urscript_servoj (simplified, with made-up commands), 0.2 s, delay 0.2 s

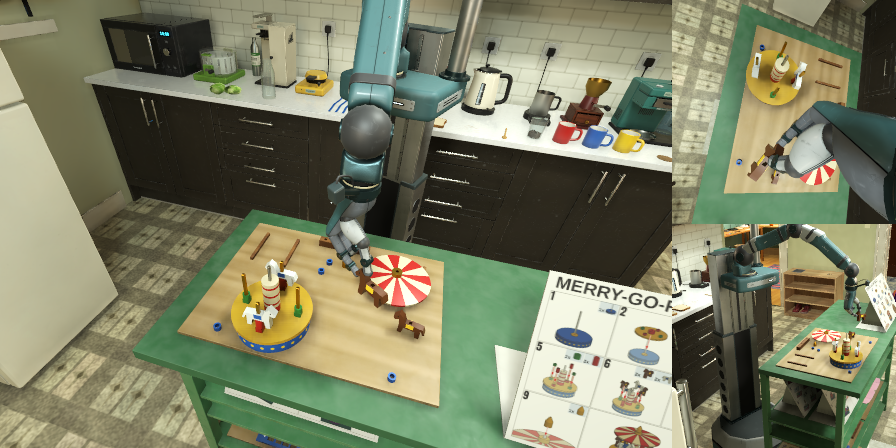R joints -27 57 72 49 128, 623 304 1116, 13 60 -79, -15 -78 -61, 7, tips 15 30 124, 16 59 126, 6 45 64. Torso joints 913. Base. Camera 1016 508 1543, -67 -44 -60, -58 81 5
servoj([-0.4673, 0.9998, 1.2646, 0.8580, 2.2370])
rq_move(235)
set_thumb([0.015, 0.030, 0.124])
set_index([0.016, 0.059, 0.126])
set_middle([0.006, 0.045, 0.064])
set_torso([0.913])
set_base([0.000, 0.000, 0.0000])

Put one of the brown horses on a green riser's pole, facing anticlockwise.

servoj([-0.3655, 0.8874, 1.4174, 0.8161, 2.7418])
rq_move(255)
set_thumb([0.016, 0.043, 0.120])
set_index([0.018, 0.046, 0.121])
